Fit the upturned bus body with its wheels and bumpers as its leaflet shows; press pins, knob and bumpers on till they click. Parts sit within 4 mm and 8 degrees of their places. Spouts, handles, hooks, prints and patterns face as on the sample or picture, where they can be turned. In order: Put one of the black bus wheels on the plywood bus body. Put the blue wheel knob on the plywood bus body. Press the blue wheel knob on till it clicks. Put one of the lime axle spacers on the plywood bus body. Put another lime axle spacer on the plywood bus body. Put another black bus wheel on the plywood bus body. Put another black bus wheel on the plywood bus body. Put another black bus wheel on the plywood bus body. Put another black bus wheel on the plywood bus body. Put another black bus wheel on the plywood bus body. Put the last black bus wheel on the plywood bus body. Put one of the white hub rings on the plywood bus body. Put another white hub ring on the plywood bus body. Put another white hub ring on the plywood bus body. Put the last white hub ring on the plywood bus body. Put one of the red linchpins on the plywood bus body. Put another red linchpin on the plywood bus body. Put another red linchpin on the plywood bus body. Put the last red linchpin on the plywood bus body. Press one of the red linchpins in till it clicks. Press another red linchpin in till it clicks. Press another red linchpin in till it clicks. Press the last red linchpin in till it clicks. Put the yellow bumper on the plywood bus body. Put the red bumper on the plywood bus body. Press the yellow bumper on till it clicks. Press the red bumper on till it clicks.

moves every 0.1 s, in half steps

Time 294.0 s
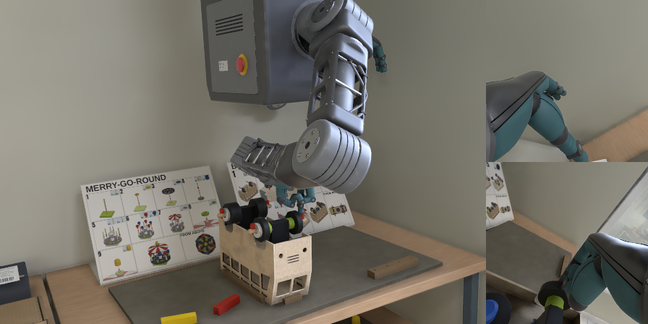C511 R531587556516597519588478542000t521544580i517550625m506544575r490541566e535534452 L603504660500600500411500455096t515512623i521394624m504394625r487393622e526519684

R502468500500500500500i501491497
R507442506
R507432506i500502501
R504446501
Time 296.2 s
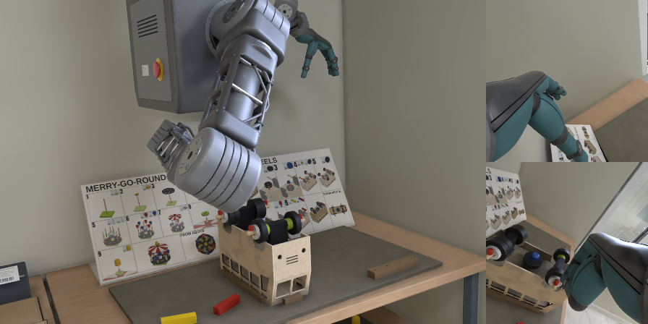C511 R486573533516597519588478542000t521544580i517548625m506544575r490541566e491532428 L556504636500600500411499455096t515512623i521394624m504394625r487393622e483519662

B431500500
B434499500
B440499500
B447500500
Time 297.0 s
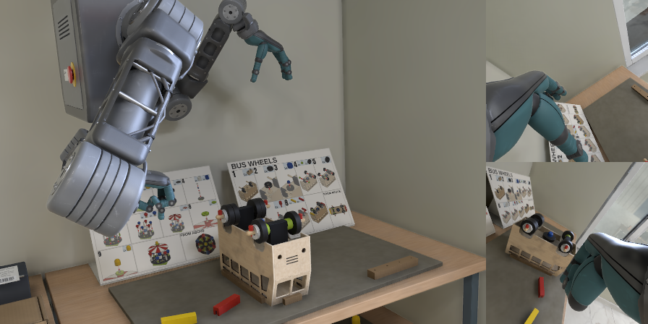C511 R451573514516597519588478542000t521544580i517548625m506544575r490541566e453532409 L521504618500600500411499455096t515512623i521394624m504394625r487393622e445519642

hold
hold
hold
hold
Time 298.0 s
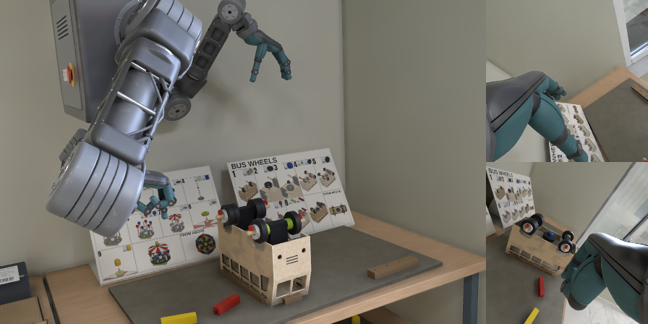C511 R451573514516597519588478542000t520542598i516563628m506544587r490541566e452532408 L521504618500600500411500455096t515512623i521394624m504394625r487393622e444519642

Rt495448526i505538497m500555539
Rt497461508i506527496m502550519
Rt499480499i505516496m502528503
Rt500492498i503510497m501512499
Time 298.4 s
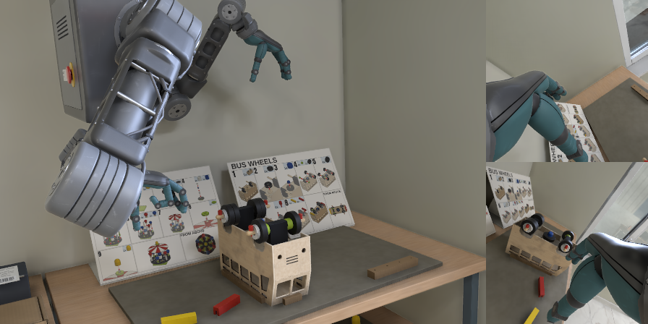C511 R451573514516597519588478542095t515492624i523601626m506602626r490541566e452532408 L521504618500600500411500455096t515512623i521394624m504394625r487393622e444519642

hold
hold
hold
hold
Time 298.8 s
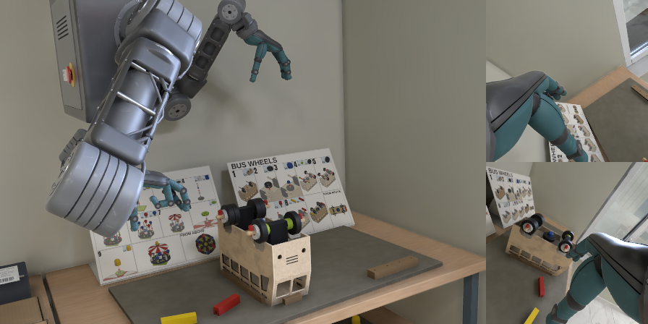C511 R451573514516597519588478542096t515488623i523603625m506606625r490541566e452532408 L521504618500600500411500455096t515512623i521394624m504394625r487393622e444519642

R504520501498494500500t500516501i500491500m500489500
R506542501498486500500t500517501i500489500m500488500
R508556502496474501500t500516501m500488500
R508558502494466500500t500514500i500490499m500488500
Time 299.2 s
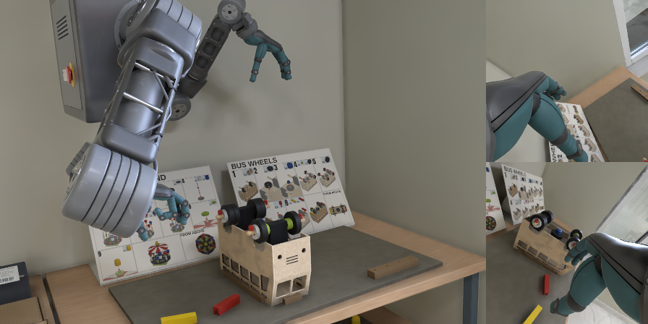C511 R452581515513597519582479553073t515505624i523592625m506594625r490541566e457532407 L521504618500600500411500455096t515512623i521394624m504394625r487393622e444519642

R508556502492462500500t500515500i500488500m500488500
R506552501492462500500t500514500i500487500m500488500
R506548501493460502500t500512500i500488500m500488500
R506546501493460502500i500488500m500488500
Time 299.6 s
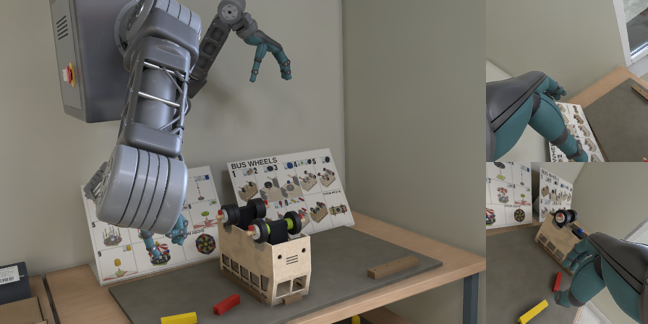C511 R453592515508598516564482575042t515521624i523577625m506578625r490541566e468532406 L521504618500600500411500455096t515512623i521394624m504394625r487393622e444519642

R508544500492462500500t500501500i500495500m500489500
R506542501492462500500t500501500i500495500m500495500
R504542501494462500500t500502500
R506542501493460502500t501516496i499491498m500494497r500500498e551502509
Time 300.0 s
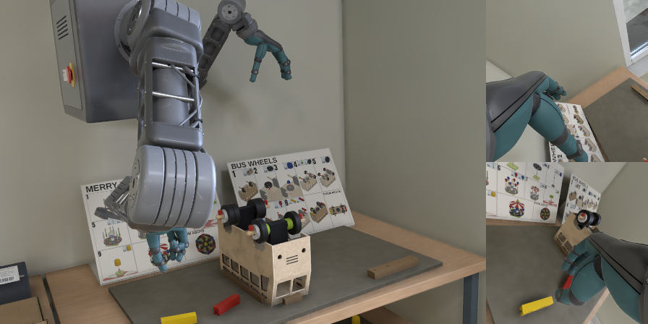C511 R453601515504599513542487590032t515523624i523570625m506571625r490541566e477532406 L521504618500600500411500455096t515512623i521394624m504394625r487393622e444519642

R504544501491460502500t500505499i500497499m500496499r500500499e552506513
R505544503492462500500t501515496i500492498m500491497r500500498e549506517
R503544503492462500500t499492502i501504501m500503502r500500501e545508520
R506544501494462500500
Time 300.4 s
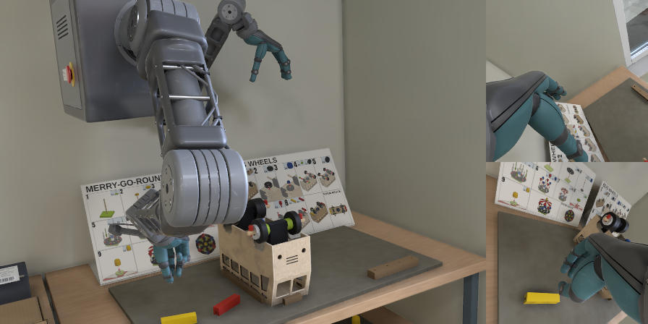C511 R454610515501600508515492599019t516532623i523566624m506566624r490541565e487533409 L521504618500600500411500455096t515512623i521394624m504394625r487393622e444519642

R506548501493462502500
R506550501491462502500
R505554503492460500500
R503556503492462500500
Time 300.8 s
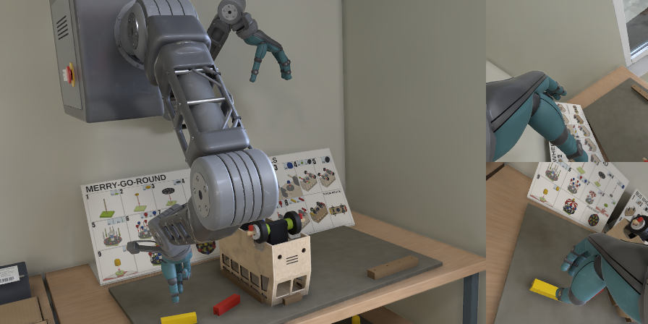C511 R455621515500600503487497599031t515524624i524570625m506570625r490541566e496536416 L521504618500600500411500455096t515512623i521394624m504394625r487393622e444519642

R504548501494470500500
R501534502496480501500
R500518500
R500506500
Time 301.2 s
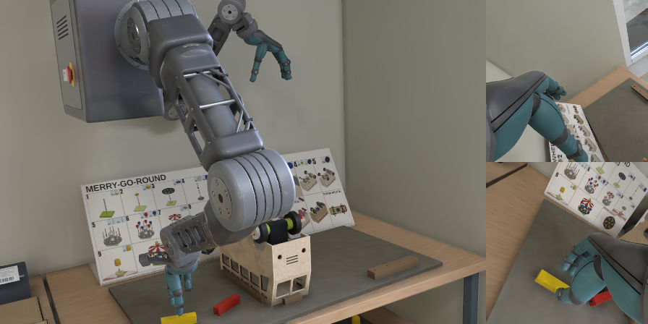C511 R455627515499600500475500597031t515524624i524570625m506570625r490541566e502538422 L521504618500600500411500455096t515512623i521394624m504394625r487393622e444519642

hold
hold
R500512500
R498524500
R498532500
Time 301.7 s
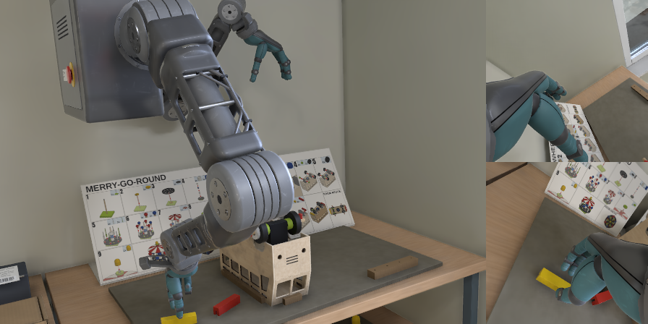C511 R455630515499600500475500597031t515524624i524570625m506570625r490541566e501539422 L521504618500600500411500455096t515512623i521394624m504394625r487393622e444519642

R500530500
R500522500
R500514502
R500508500
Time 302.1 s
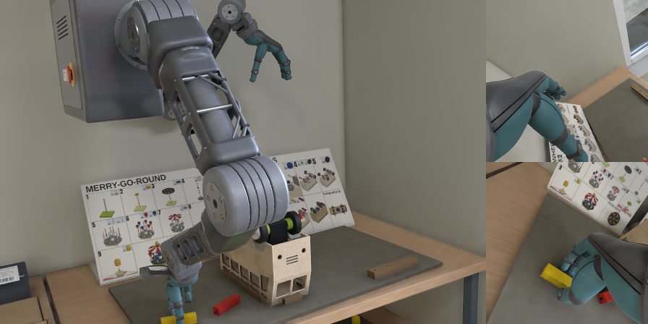C511 R455634515499600500475500597031t515524624i524570625m506570625r490541566e500541424 L521504618500600500411500455096t515512623i521394624m504394625r487393622e444519642

hold
hold
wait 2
Rt500506500i500496500m500495500
hold
